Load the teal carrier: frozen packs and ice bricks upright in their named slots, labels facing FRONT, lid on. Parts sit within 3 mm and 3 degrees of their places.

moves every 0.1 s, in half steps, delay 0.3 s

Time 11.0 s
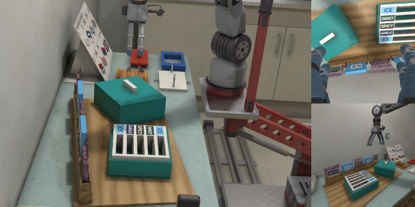C526 R493651676500600500501500400126t518426647i518574647m482574647r482426647e565571736

hold
B500503500
B500512500
B500526500
B500539500
B499549500
B499557500
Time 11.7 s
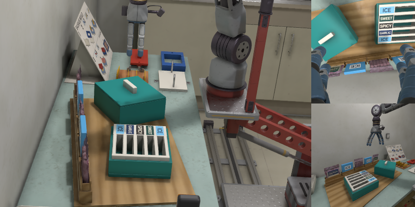C526 R493651669500600500501500400126t518426647i518574647m482574647r482426647e565571732

B500564499
B500567499
B499567500
B499565500
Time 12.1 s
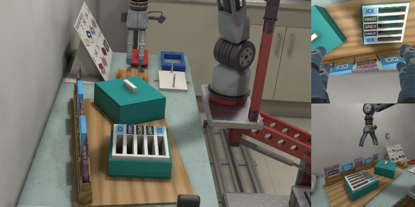C526 R494651648500600500501500400126t518426647i518574647m482574647r482426647e565571709

B500560500
B500553499
B499543500
B499532500
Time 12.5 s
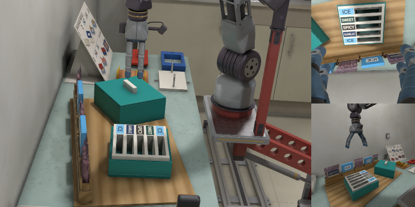C526 R494651621500600500501500400126t518426647i518574647m482574647r482426647e566571682

B500519500
hold
hold
hold
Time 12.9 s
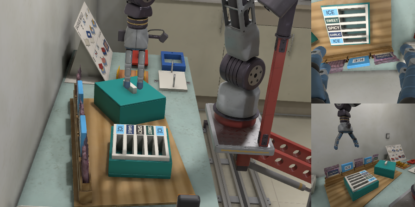C526 R495651607500600500501500400126t518426647i518574647m482574647r482426647e566571667

hold
hold
R500482500t500502500i500498500m500498500r500502500
R491462503500504500500t500506500i500494500m500494500r500506500
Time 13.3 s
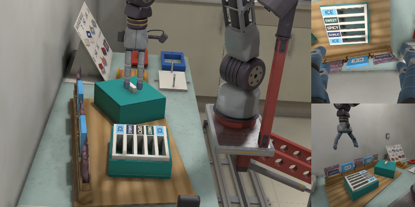C526 R495651607500600500501500400126t518426647i518574647m482574647r482426647e566571668

R460452508500520500500t500509500i500491500m500491500r500509500
R427462515500538500500t500510500i500490500m500490500r500510500
R401496521500556500500t500509500i500490500m500490500r500510500
R395532522500566500500t500507500i500490500m500490500r500510500
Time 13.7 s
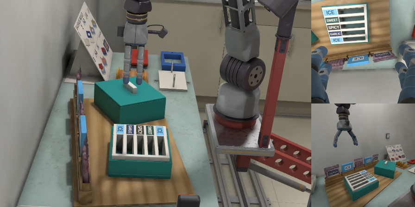C526 R492644608500600500496500400119t518432647i518567647m482567647r482433647e565571667

R402568519500570500500t500506500i500489500m500489500r500511500
R418588517500570500500t500505500i500489500m500489500r500511500
R435604514500570500500t500506500i500489500m500489500r500511500
R448612510502572502500t500507500i500489500m500489500r500511500
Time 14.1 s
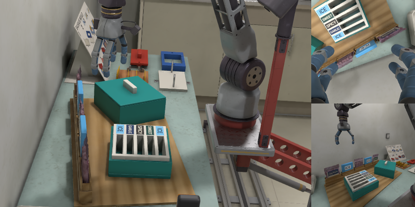C526 R471649612500600500453500412096t518443647i518555647m482555647r482445647e551578663

R461616506502572502500t500508500i500489500m500489500r500511500
R471618505500570502500t500508500i500489500m500489500r500511500
R481612505500562500500t500509500i500489500m500489500r500511500
R489602502500552500500t500509500i500488500m500488500r500512500
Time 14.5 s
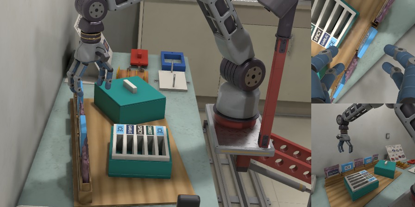C526 R460672614500600501416501446075t518451647i518542647m482542647r482458647e539585659

R494588501500534500500t500509500i500489500m500489500r500511500
R498570500500518502500t500509500i500494500m500494500r500506500
R498548500t500510500i500496500m500496500r500504500
R500532500t500511500
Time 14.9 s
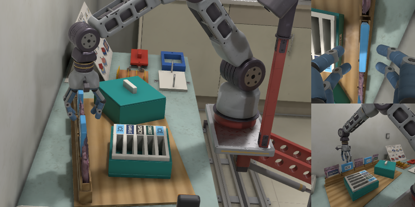C526 R457693615501600501402501480050t518462647i518528647m482528647r482472647e532591656

R500516500500500500500t500505499i500491498m500491498r500509498
Rt500513495i500479492m500479492r500521492
Rt500502500i500499500m500499500r500501500
Ri500507502m500507502r500493502
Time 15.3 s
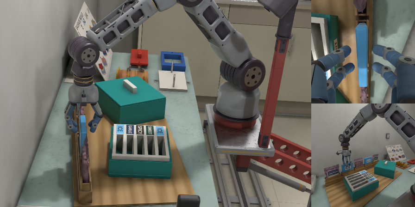C526 R457701615500600501401500483034t518474647i518523647m482523647r482477647e530593655

Ri500507503m500506503r500494502
Rt500502501i500502501m500502501r500498501
R502500500498500502500t500505500i500500501
Rt500506500i500500499
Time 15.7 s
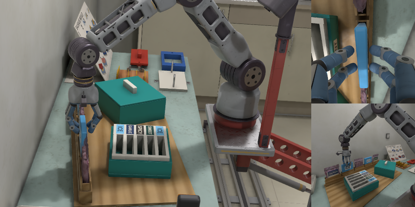C526 R457701615500600501401500483029t518476647i518521646m482521647r482478646e530593655

Rt500506500i500500499
Rt500505500i500500499
Rt500506500i500501501
Rt500506500i500501501
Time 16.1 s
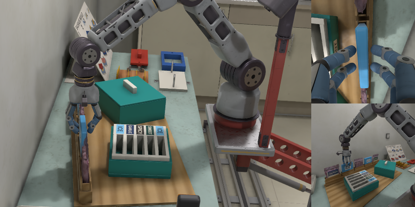C526 R457701615500600500401500483023t518483647i518521646m482521647r482478647e530592655

Rt500506500
Rt500502499i500498499m500498499r500502499
Rt500507496i500487496m500487496r500513496
R500500500t500515492i500476490m500475490r500524490
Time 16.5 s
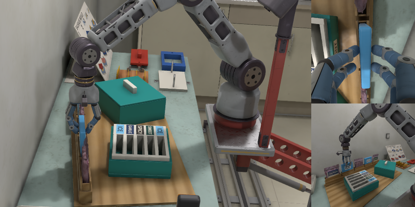C526 R457701615500600500401500483017t518489647i518522647m482521647r482478647e530592655

Rt500522488i500469485m500469485r500530485
Rt500523487i500473487m500473486r500522488
Rr500521489
Rm500473487
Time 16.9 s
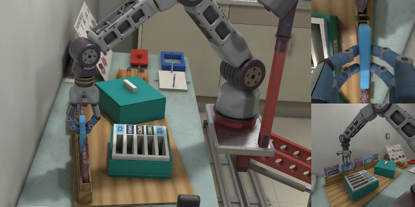C526 R457701615500600500401500483012t518489646i518517645m482517645r482488643e530592655

Rt500522489
hold
R500496502
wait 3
R500480500
R500458500
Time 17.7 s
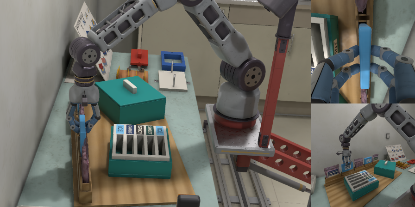C526 R457701615500600500401500483012t518489646i518517645m482517645r482488643e530592656

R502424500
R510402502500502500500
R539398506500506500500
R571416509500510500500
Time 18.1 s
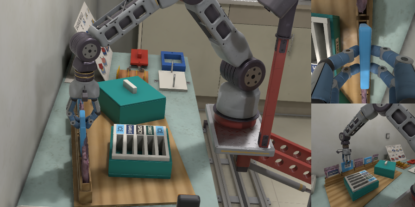C526 R457693615500600500401500483012t518489646i518517645m482517645r482488643e533590657

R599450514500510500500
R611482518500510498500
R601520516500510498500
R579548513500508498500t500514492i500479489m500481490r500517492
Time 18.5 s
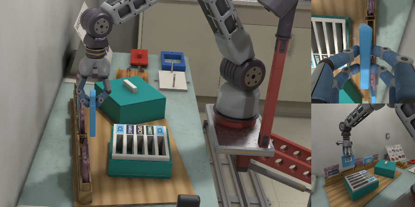C526 R470676617499600499401499488012t519490646i518518645m482516645r482488643e547579663

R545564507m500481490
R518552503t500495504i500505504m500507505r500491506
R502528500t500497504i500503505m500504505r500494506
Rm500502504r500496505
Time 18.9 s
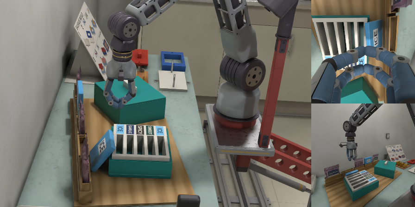C526 R487683620500600499400499494000t519499643i518509642m482506642r482496641e556575666

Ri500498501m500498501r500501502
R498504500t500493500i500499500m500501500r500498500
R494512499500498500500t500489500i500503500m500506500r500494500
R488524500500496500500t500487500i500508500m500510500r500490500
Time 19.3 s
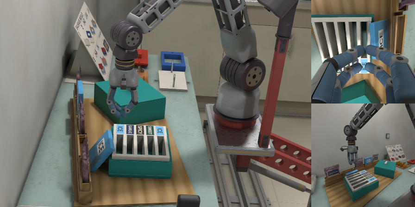C526 R487687620500600499400500494000t519496647i518512647m482509647r482491647e555575665

R482532499500494500500t500488500i500510500m500511500r500489500
R480538499500492500500t500489500i500512500m500512500r500489500
R478542498500492500500t500491500i500510500m500510500r500490500
R478542500500492500500
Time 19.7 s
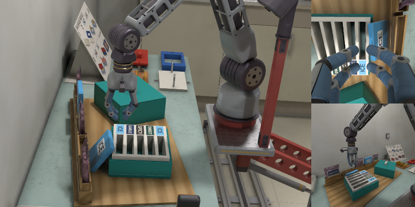C526 R485691620500600500400500491020t519482647i518517647m482517647r482483646e552577663

R480542501500492502500m500503500
R484542499500494502500r500499500
R488542500502496500500
R490544500
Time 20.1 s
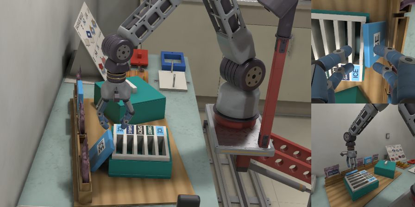C526 R480700620500600500401500485038t519473647i518527647m482527647r482473647e545581660

R494540499500498500500
R498536500
R500530500
R500524500
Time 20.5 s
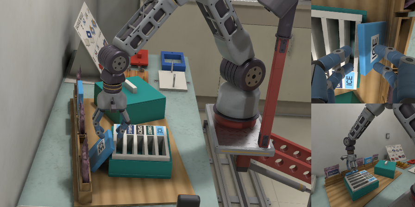C526 R478709620500600500401500483038t519473647i518527647m482527647r482473647e540585657

R500512500
R500504500
hold
hold
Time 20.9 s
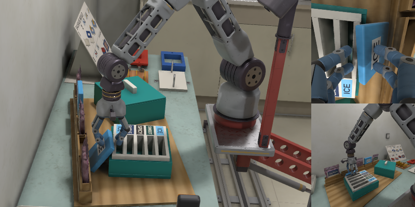C526 R478714620500600500401500483038t519473647i518527647m482527647r482473647e538587656

hold
hold
R500500498
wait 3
R490498498t500503500i500497500m500497500r500502500
R480496497t500503499i500495499m500495499r500505499
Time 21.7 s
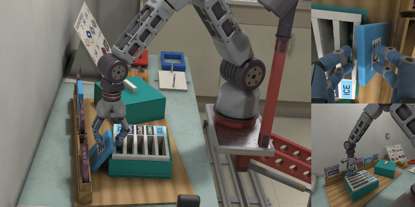C526 R478714619500600500401500483038t519473647i518527647m482527647r482473647e538587656

R472494496t500511497i500484496m500485496r500515496
R468492495t500502500i500498500m500498500r500502500
R466492495t500505499i500493498m500493498r500507498
R469494493500500502500t500505498i500492497m500492497r500509497
R470498495t500497501i500505501m500505501r500496501
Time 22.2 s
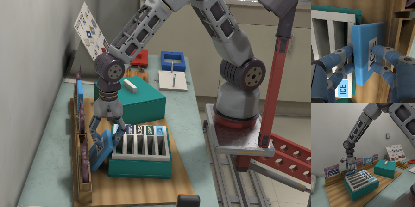C526 R474713619500600500401500483023t519480645i518518645m482518645r482481645e535588656

R474500496i500509503m500509503
R482500497t500493502i500511503m500510503r500491503
Rt500498501i500504501m500504501r500496501
Rr500499500
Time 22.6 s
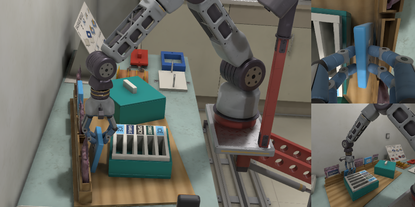C526 R468712618499600500401499483022t519480645i518518645m482518645r482481645e532591655

R500500500i500498500m500498500r500501500
R494498497t500501500
R485498495t500508498i500489497m500489497r500510497
R486498496t500503500i500497500m500498500r500502500
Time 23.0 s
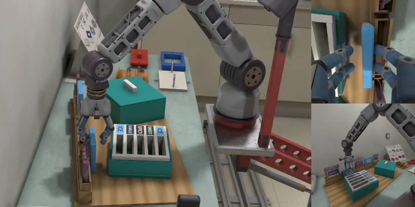C526 R466712617499600500401499483032t519476647i518524647m482524647r482476647e532591655

R492500499t500504499i500494499m500494499r500505499
Rt500498501i500503501m500503501r500498501
Rr500499501
Rt500499501i500500501m500501501
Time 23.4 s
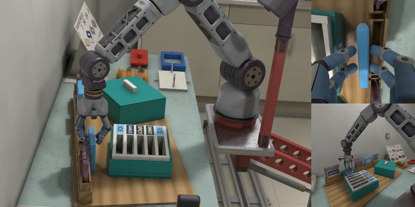C526 R464712617499600500401499483021t519481646i518518646m482518646r482481646e531592655

Rt500504500i500496500m500496500r500503500
Rt500506500i500495500r500505500
R500502500t500506500i500494500m500495500r500505500
Rt500505500i500495500m500495500r500504500
Rt500500499i500499500m500498500r500505500
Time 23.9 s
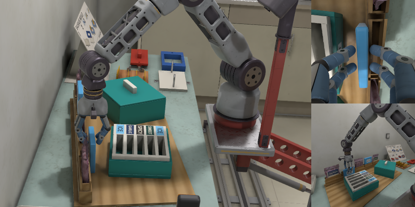C526 R464712617499600500401499483020t519482647i518518647m482518647r482481646e531592655

Rt500507497i500491496m500492497r500508497
Rt500516493i500479490m500481491r500520491
Rt500523489i500469483m500470484r500530484
Rt500523488i500468482m500469483r500530483
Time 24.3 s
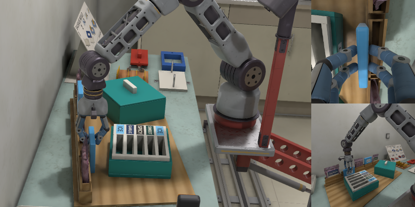C526 R464712617499600500401499483016t519484647i518516647m482515647r482484647e531592655

hold
Rt500522489i500469483
Rr500529484
R500498500
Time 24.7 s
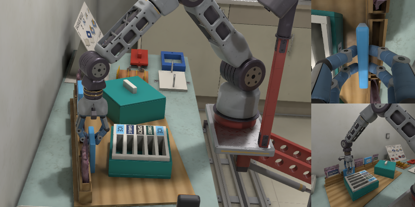C526 R464712617499600500401499483012t519486646i518514646m482514646r482486646e530592654

R500486500
R500470500
R506440499500504500500
R514414502500508498500
R534400505500510500500
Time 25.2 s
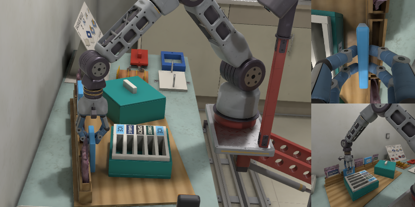C526 R464709617499600500401499483012t519486646i518514646m482514646r482486646e531591655

R553404509500510500500
R573426510500510500500
R581456511500510500500
R573492510
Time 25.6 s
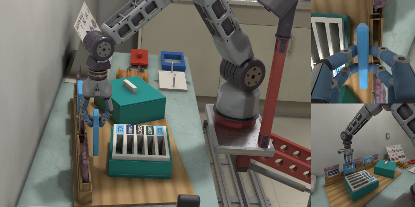C526 R470691618499600500401499489012t519486646i518514646m482514646r482486646e542582660

R555516509500504498500
R530530503
R514526500
R502518500
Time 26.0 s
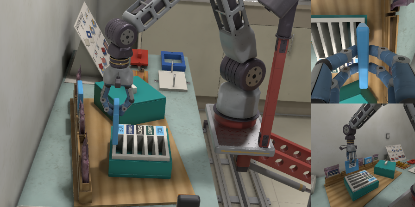C526 R485687620499600500400499494012t519486646i518514646m482514646r482486646e554576664

hold
hold
hold
R498502500
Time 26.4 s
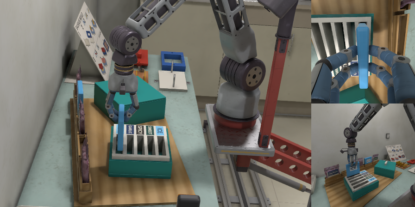C526 R486691620500600500400500494012t519486646i518514646m482514646r482486646e553576664

R498508500
R500516500
R502524500
R500536500502500502500
R498544500
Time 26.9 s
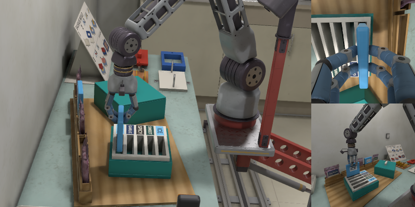C526 R486693620500600500400500494012t519486646i518514646m482514646r482486646e552577663

R500548500500500500500
R500546500
R500536500
R500526500
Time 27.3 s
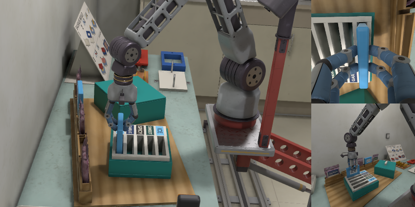C526 R486702620499600500400499495012t519486646i518514646m482514646r482486646e548579660

R502516500
R500510500
R500504500
hold
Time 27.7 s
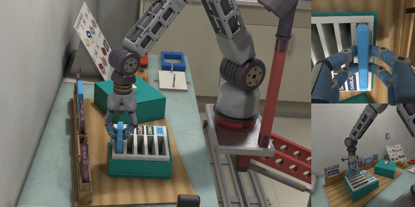C526 R486708620499600500400499495012t519486646i518514646m482514646r482486646e545581659

hold
Rt500511495i500483493m500484493r500516493
Rt500500499i500499500m500499500r500501500
Rt500499500i500501500m500501500r500499500
hold
Rt500500499i500501500
R500498500t500499500m500501500r500500499
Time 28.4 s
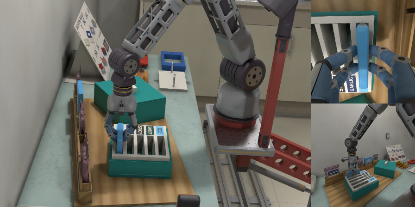C526 R486708620499600500400499495015t519485646i518515646m482515646r482484646e545581658

R500484500t500496500i500505500m500505500r500496500
R500462502t500492500i500509500m500509500r500491500
R492430511t500493500i500507500m500507500
R484408526500498500500r500496500
R470402548500496500500i500501500
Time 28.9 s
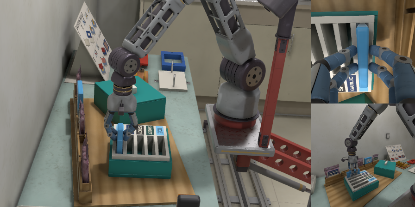C526 R486706620499600500400499495021t519482646i518519647m482518646r482482646e547580660

R459412566500494500500
R448428583
R443442592500496498500
R439458600500496498500
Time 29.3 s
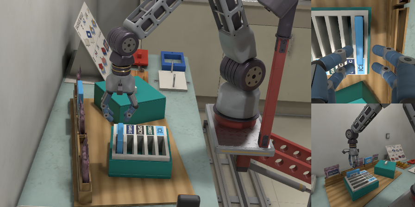C526 R481686629499600500400499492033t519476646i518524647m482524646r482476646e553575668

R437470601502496500500
R437482603502496500500
R435492605502494500500
R435502605
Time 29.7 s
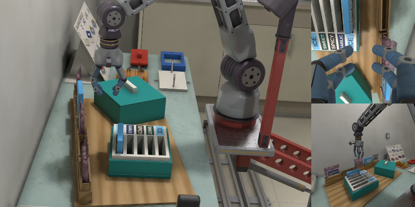C526 R470677646500600499401500490033t519476646i518524647m482524646r482476646e551575676

R435512603500496500500
R437530599500496500500
R442546594502496500500
R457566568502496500500
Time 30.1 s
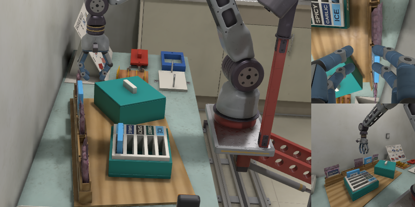C526 R457676668500600500401500486033t519476646i518524647m482524646r482476646e542578683

R473580540
R489580517
R497568506
R500550500
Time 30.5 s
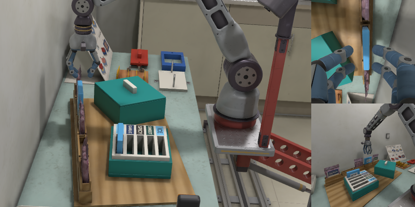C526 R446687685501600500401501483033t519476646i518524647m482524646r482476646e531585688

R500534498
R502516498
hold
R500500500
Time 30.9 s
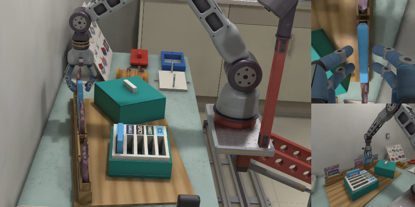C526 R445700686501600500401501483033t519476646i518524647m482524646r482476646e526588688

hold
Rt500501500i500498500m500499500
R498500500t500504500i500495500m500495500r500504500
R496500499500500502500
Rt500504500i500495500m500495500
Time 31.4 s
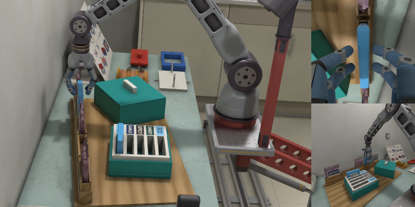C526 R446701686500600500401500483033t519476646i518524647m482524646r482476646e526588688

Rt500504500i500495500m500495500r500504500
Rt500504500i500495500m500495500r500504500
Rt500504500i500495500m500495500
Rt500504500i500495500m500495500r500504500
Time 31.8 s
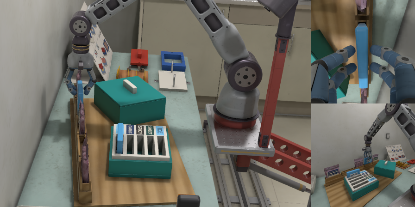C526 R445701686499600500401499483023t519480646i518519647m482519646r482480646e526588688

Rt500499500i500499500m500498500r500504500
Rt500501500i500497499r500501500
Rt500509496i500485493m500487494r500512495
Rt500518492i500474487m500475487r500523489
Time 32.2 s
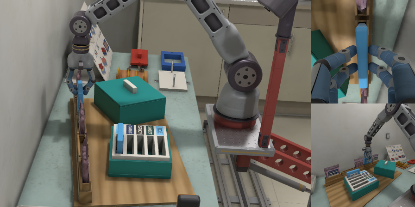C526 R445701686499600500401499483016t519484647i518515647m482515647r482483646e526588688

Rt500523489i500468482m500468482r500531484
Rm500470483r500530484
Ri500470484m500471484
R500496500
